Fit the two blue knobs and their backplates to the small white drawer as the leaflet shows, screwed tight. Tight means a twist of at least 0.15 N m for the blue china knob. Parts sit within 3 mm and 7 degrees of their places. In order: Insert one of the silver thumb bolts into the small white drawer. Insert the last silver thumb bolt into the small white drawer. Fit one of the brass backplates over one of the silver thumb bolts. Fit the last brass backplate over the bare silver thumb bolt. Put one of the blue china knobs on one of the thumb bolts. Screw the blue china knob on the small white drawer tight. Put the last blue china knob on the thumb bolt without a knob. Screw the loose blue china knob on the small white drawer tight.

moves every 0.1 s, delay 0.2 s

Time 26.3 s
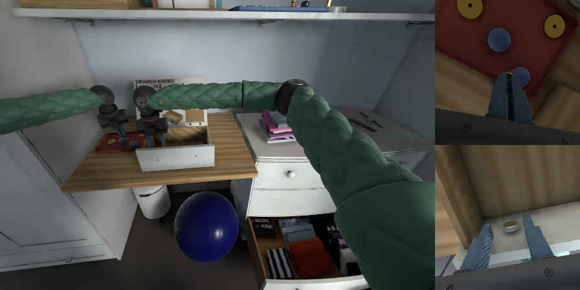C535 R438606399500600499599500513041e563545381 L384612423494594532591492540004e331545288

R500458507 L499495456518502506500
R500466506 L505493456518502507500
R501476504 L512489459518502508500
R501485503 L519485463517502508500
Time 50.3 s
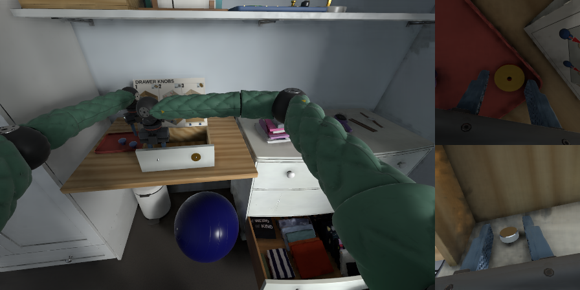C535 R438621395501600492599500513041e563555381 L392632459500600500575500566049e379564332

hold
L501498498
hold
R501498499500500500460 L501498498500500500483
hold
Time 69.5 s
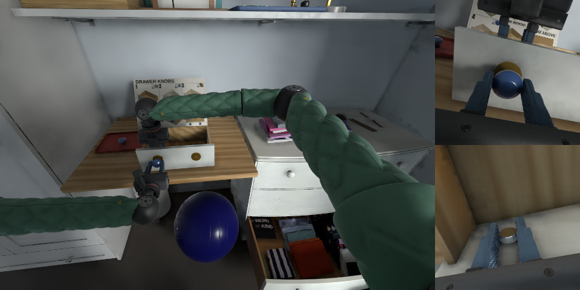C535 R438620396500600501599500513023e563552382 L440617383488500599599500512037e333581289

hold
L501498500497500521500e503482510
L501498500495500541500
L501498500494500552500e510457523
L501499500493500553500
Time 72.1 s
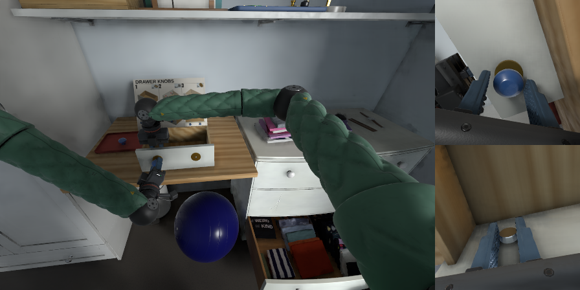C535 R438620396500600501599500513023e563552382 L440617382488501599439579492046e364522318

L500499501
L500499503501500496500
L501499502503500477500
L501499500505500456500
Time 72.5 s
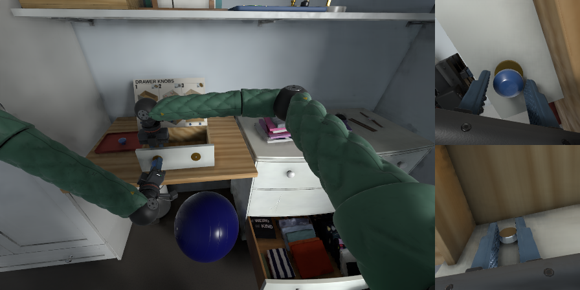C535 R438620396500600500599500513023e563552382 L439617383488500599439579493046e364522318

L499500498507500444500e454559474
L499499499507500443500
L501498499507500443500
L501498499508500442500e469559473
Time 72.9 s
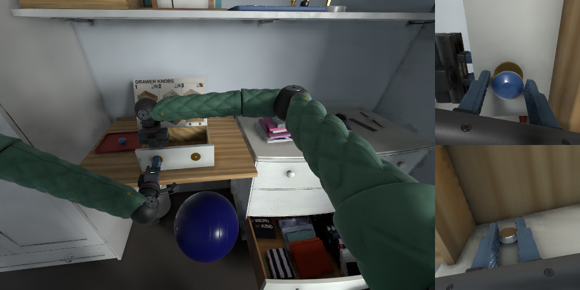C535 R438620396500600501599500513023e563552382 L440617383488500599495600499046e348542309

L501499498508500442500
L501499499508500442500e480554474
L501499499508501443500
L501499499508500443500e489548477
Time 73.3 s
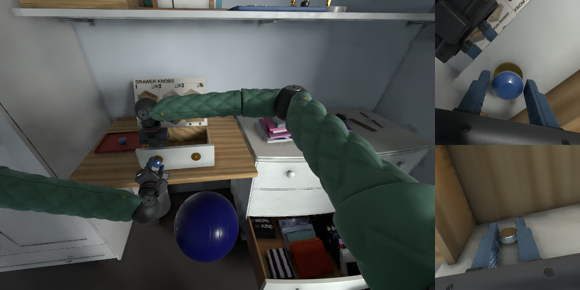C535 R438620396500600501599500513023e563552382 L439617383488501599570571508046e337565297

L501499499508500443500
L502498499508500443500e495545479
L501499499507500443500
L502499499507501442500e499542479
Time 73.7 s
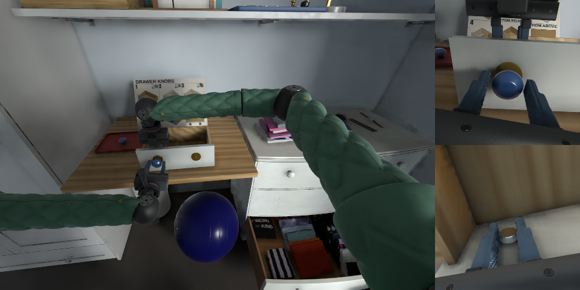C535 R438620396500600501599500513023e563553382 L440617384488500599599497512046e333584288

L501499499508500442500
L501498499508500442500e503540480
L501499499508500443500
L502498499507500443500e506537481
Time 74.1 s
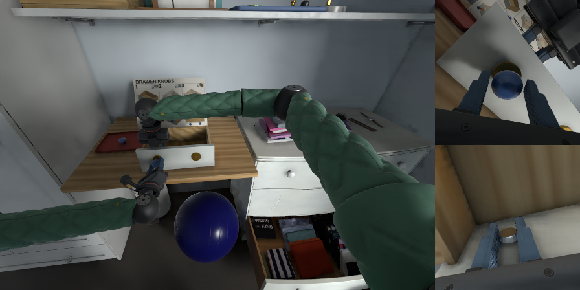C535 R438620396500600500599500513023e563552382 L439617384488501599565424508046e333601279

L502499499507500444500
L502498499507500447500e509535483
L501500499505500466500
L501499499
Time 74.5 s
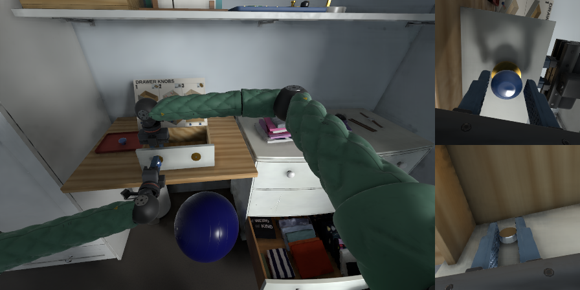C535 R438620396500600501599500513023e563553382 L440617384488501599490401499046e335616271

hold
hold
L501498499500500500460
L501498499500500500460
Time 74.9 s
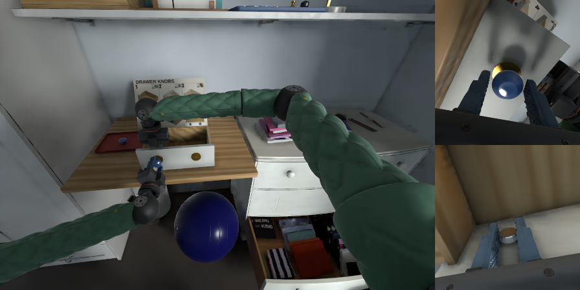C535 R438620396500600500599500513023e563553382 L440617384488500599469405496046e336618269

L501498499500500500460
L501499499500500501490
L501499500499500504490
L501499500497500523490
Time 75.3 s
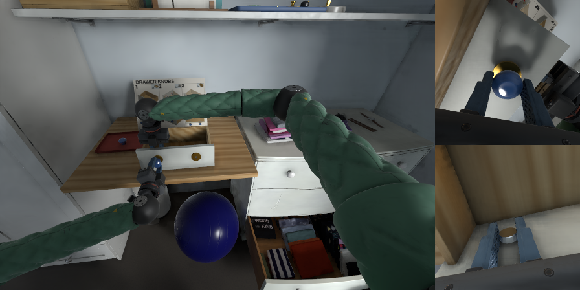C535 R438620396500600500599500513023e563553382 L439617384488500599469405496037e336618269

L502498499495500544500e494470518
L502499500494500555500
L502499500493500557500e494460523
L501499499493500557500
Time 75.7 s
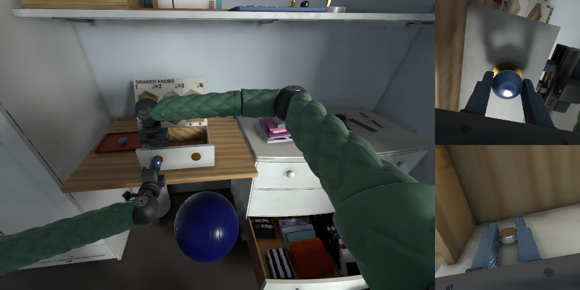C535 R438620396500600500599500513023e563553382 L440617384488500599520402502037e334609274

L501499499492499557500e497460523
L501499500493499557500
L501499500493499557500e502460524
L501499500493500557500
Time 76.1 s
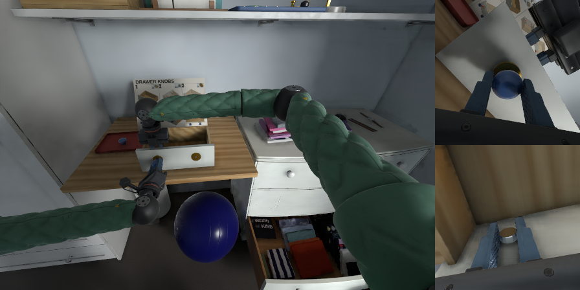C535 R438620396500600500599500513023e563553382 L440617384488500599585448510037e332592283

L501498499492499558500e506455525
L501498499493499558500
L501498500493499557500e512455526
L501498499493500557500
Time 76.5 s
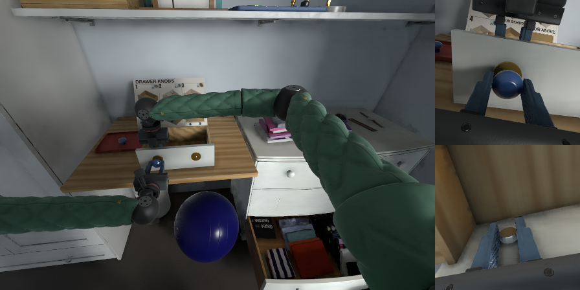C535 R438620396500600500599500513023e563552382 L440617383489500599596527511037e334574292

L501497499493500557500e519451527
L502498499493500557500
L502498500494500557500e527449529
L502498499494500557500
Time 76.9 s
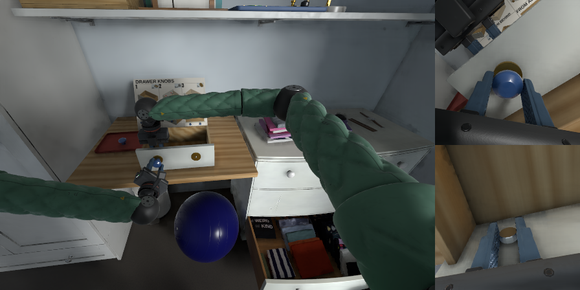C535 R438619396500600500599500513023e563552382 L439617383488500599545589505037e341554302

L502498499493500558500e540444531
L502498499493500558500
L502498499493500554500
L502498499496500534500
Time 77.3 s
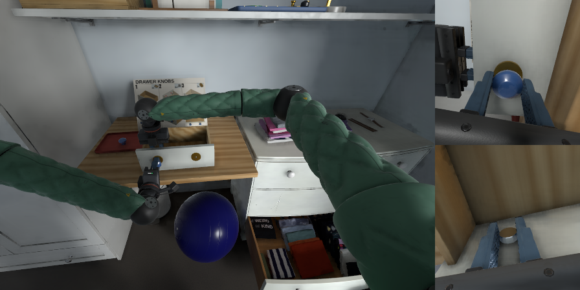C535 R438620396501600500599499513023e563552382 L439617383488500599465594496037e356531314

L502498499498500513500
hold
hold
hold
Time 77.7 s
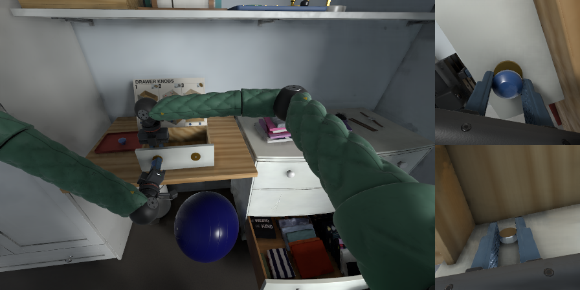C535 R438620396500600500599500513023e563552381 L439617383488500599439579492037e363522318

hold
L502498499500500500514
L502498499500500500509
hold
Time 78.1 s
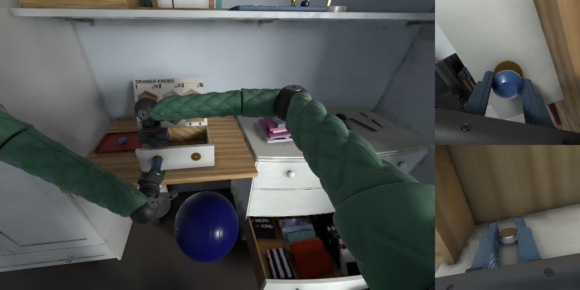C535 R438620396500600500599500513023e563552381 L439617383488500599439579492037e364522318

hold
L501499499501500496500
L501499499503500477500
L500499499505500457500
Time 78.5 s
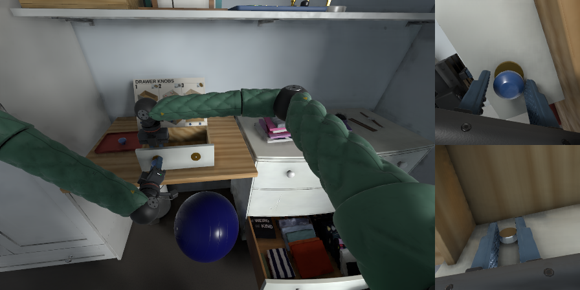C535 R438620396500600500599500513023e563552382 L439617383488500599441580493046e363523318

L499500499507500445500
L499499499508500442500e458560472
L500499499508500442500
L501499499508501442500e471556473
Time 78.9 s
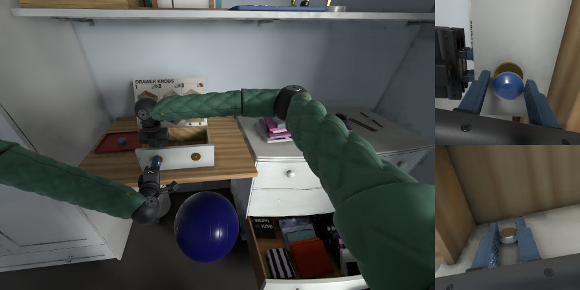C535 R438620396500600501599500513023e563552382 L440617383488501599505600500046e347543308

L501499499507501443500
L501498499507500443500
L501499499508500443500e485550476
L501500499508500442500
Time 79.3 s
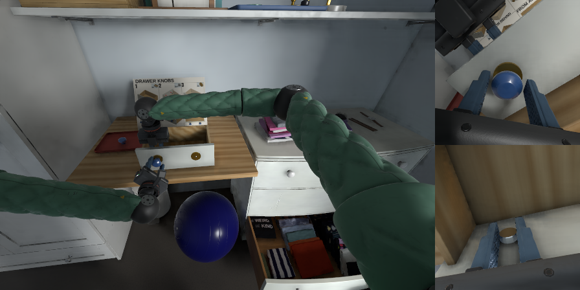C535 R438619396500600501599500513023e563552382 L439616384488501599576564509046e336564297

L501499499508500444500e492547477
L502499498507500443500e495546478
L501498499508500443500
L502499499508500443500e499541480
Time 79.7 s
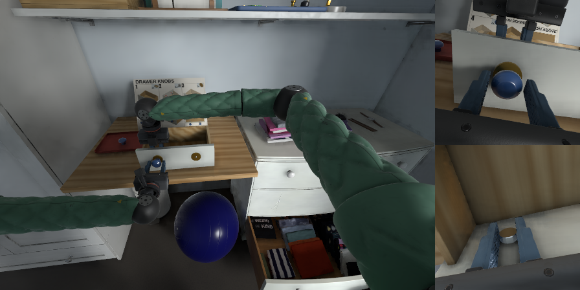C535 R438620396500600500599500513023e563552382 L439617384488501599598486512046e333584287

L501500499508500443500
L501498499508500443500e502539480
L501499499507500442500
L501498499507500443500e506538481
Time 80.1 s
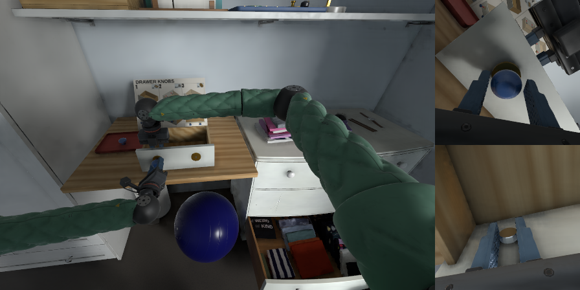C535 R438620396500600501599500513023e563553382 L439617384488500599557418507046e333601278

L502499499507500444500
L502499499507500446500e509537482
L501499499505500466500
L501498499503500486500
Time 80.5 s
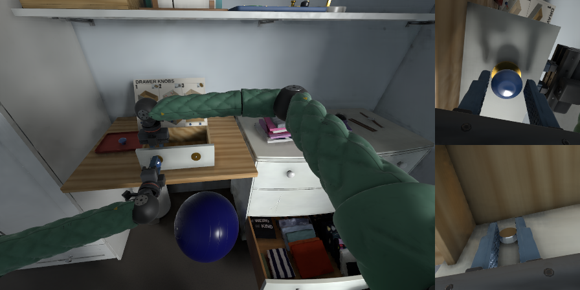C535 R438620396500600500599500513023e563552382 L440617384488501599481402499046e335616270

hold
hold
L501499499500500501460
L501499499500500500460
L501499499500500500460
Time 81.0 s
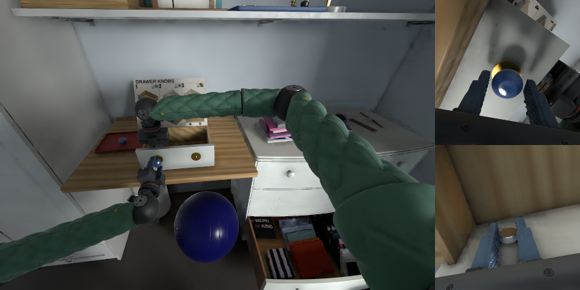C535 R438620396500600500599500513023e563552382 L439617384488500599469405496046e336619269

L501498500500500500460
L501498500499500504500
L502498500497500523500e496483510
L502499499495500544500
